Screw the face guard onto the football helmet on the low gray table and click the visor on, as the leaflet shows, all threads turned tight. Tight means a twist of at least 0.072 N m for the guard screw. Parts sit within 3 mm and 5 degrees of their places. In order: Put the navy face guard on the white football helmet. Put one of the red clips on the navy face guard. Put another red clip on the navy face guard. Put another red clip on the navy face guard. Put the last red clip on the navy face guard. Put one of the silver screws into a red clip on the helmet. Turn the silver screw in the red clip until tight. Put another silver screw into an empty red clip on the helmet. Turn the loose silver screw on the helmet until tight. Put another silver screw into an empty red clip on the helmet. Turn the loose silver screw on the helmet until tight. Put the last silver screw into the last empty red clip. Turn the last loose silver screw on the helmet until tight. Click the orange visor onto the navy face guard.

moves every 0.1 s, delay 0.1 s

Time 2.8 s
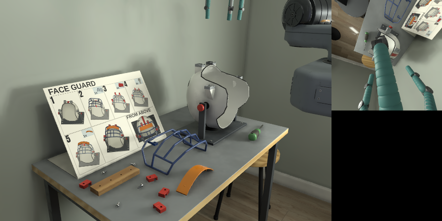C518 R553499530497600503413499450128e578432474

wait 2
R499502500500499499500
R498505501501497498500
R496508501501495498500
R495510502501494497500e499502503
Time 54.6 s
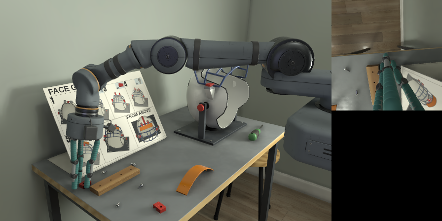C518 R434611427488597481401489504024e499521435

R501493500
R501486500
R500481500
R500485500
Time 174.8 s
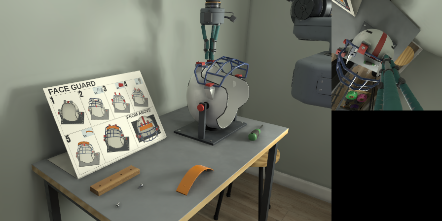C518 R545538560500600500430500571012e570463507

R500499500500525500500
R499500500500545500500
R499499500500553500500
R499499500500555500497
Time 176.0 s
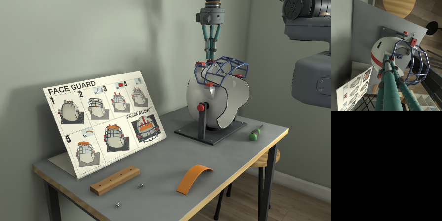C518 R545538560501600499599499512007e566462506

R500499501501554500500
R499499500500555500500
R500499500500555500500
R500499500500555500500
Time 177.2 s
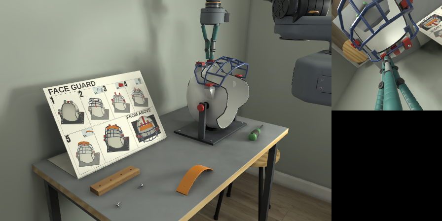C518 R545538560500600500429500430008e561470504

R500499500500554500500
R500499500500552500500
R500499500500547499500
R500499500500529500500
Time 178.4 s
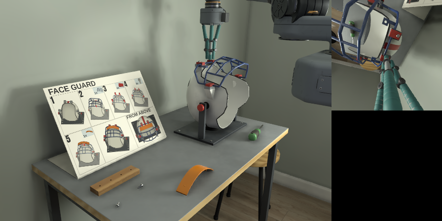C518 R545538560501600500418501443013e561470504

R500499500500441501500
R500500500500442500500
R500500500500441500500
R499500501500441500500
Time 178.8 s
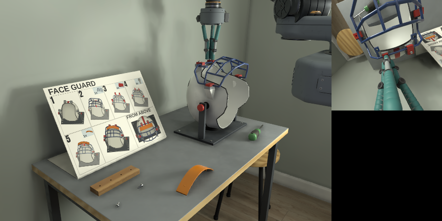C518 R545538560501600500493500400013e563465504

R500500501500441500500
R500500500500441500500
R500499500500441501500
R500500500500441501500
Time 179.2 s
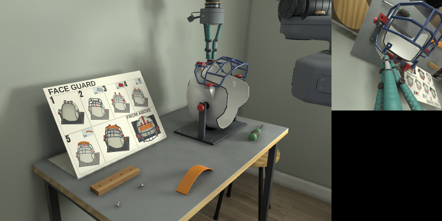C518 R545537560501600500573499432013e565462505

R500500500500441500500
R500500500500441500500
R500500500500441500500
R500500500500441500500
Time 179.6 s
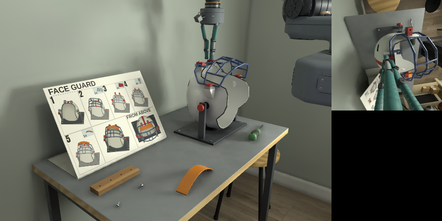C518 R545537560501600500597499525013e567461506

R500500500499441500500
R500500500499441500500
R500500500500441500500
R500500499500441501500
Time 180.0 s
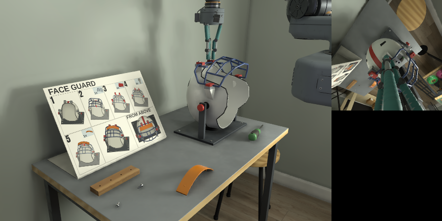C518 R545538560501600500551499586013e568462506

R500500499500441500500
R501500501500441500500
R500500501500442500500
R500500500500445500500
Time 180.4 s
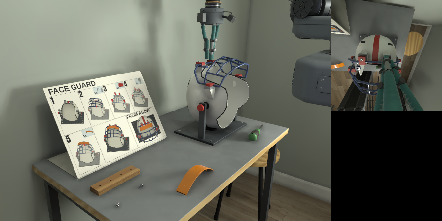C518 R545538560500600500457500590013e569462507

R499500499500452500500
R500500500500472500500
R500500500500490500500
hold
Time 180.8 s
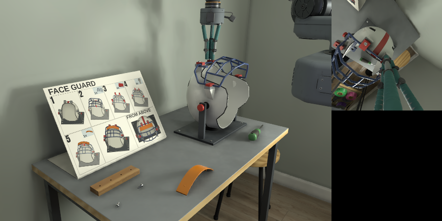C518 R545538560500600500428500569013e570462507

R500500500
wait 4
R500501500
hold
hold
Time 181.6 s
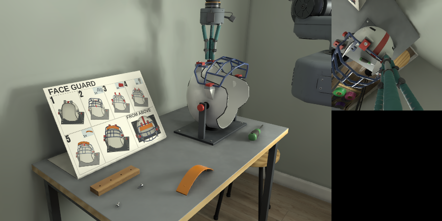C518 R545538560500600500428500569013e570462507

hold
R500500500500500500487
hold
hold
hold
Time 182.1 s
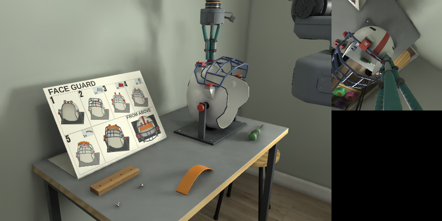C518 R545538560500600500428500570008e570462507

hold
hold
R499500501500507500500
R499500501500521500500
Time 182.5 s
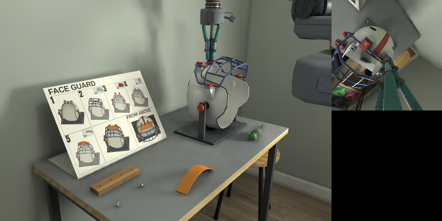C518 R545538560501600500431501572008e569463507

R499500501500535500500
R499500501500546500500
R499500501500551500500
R499500501500554500500
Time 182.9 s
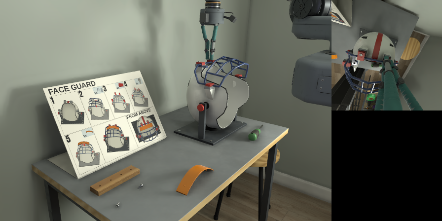C518 R545538560501600500487501599008e569462507

R499500501500554500500
R499500501500554500500
R499500501501555500500
R499500501501555500500
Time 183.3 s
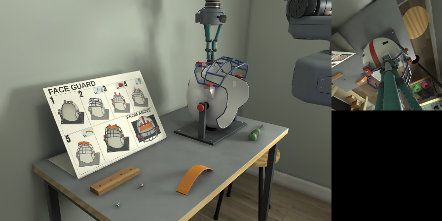C518 R545538560501600500563500577008e567462506

R499500501500554500500
R499500501500553500500
R499500501500554500500
R499499501501555500500e499499499
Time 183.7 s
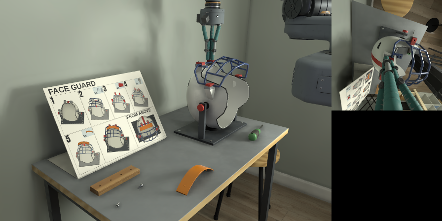C518 R545538560501600499600499507008e565463506

R499499501501554500500
R500499501500554500500
R499499501500553500500
R500499501501554500500
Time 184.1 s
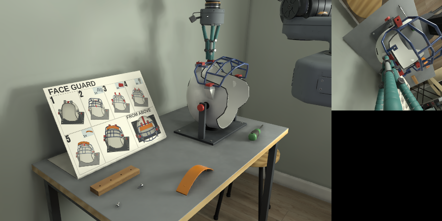C518 R545538560501600499567499426008e565464506

R500499501501554500500
R500499500501554500500
R500500500500541500500
R499500500500520500500
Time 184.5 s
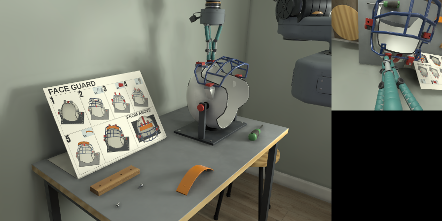C518 R545538560500600500509500400008e563465504

hold
hold
R500500501500519500500
R500500501500536500500
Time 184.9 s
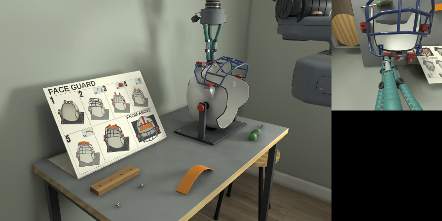C518 R545538560500600499486499401008e563466505

R500500500500527500500
hold
hold
hold
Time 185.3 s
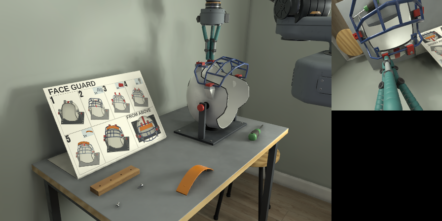C518 R545538560500600500470500405008e562466504

R500500501500520500500
R500500501500536500500
R500500501500527500500
hold
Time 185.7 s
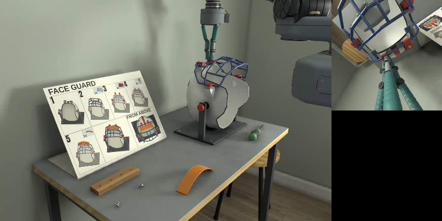C518 R545538560500600499439500420007e562468504

hold
hold
R500500500500518500500
R500500500500536499500
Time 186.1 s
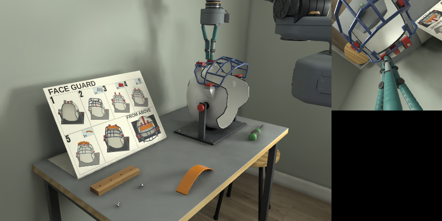C518 R545538560500600499431500427008e562469504

R500500500500543499500
R500500500500543500500
R500500500500543500500
R500500500500540500500e498512501
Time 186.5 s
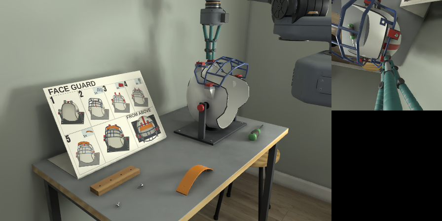C518 R545538560501600500400501491008e561472504

R500500500500525500500
hold
hold
hold
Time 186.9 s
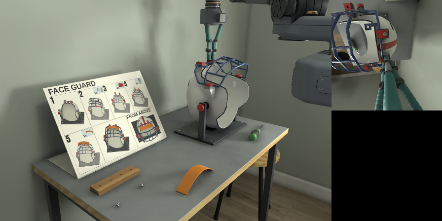C518 R545538560501600500400501505007e561474505

R500500500500500500510
R500500500500500500505
hold
hold
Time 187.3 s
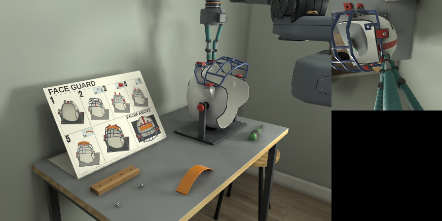C518 R545538560501600500400501505013e561474505

R500500500500490500500
R500499500500473500500
R500499500500459500500
R500500500500451500500
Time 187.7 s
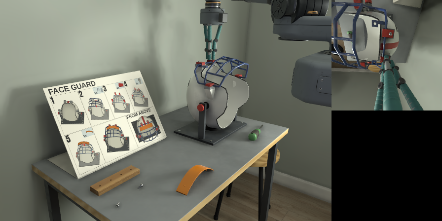C518 R545538560501600500405501470013e561472504

R500500501500448500500
R500500501500447501500
R500500500500447501500
R500499500501448500500
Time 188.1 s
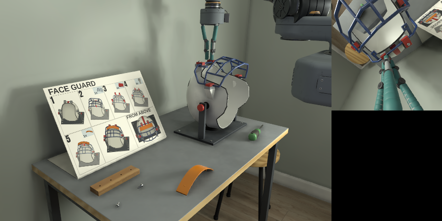C518 R545538560500600500464500407013e562467505

R500499500501449500500
R499500500500449500500
R500501501500461500500
R500501501500482500500
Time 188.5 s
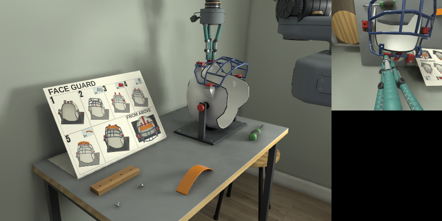C518 R545538560501600500524500403013e563464505

R500501500500496500500
hold
hold
R500500500500500501488
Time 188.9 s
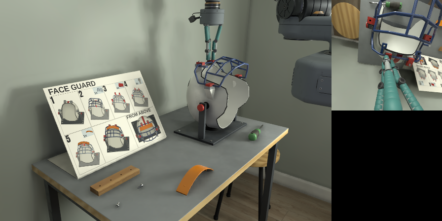C518 R545538560501600500527500404013e563464505

hold
hold
hold
hold
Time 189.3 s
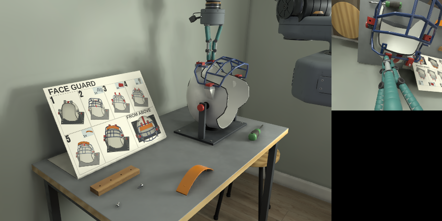C518 R545538560500600500527500404008e564463504

hold
hold
R500500501500500500500
hold
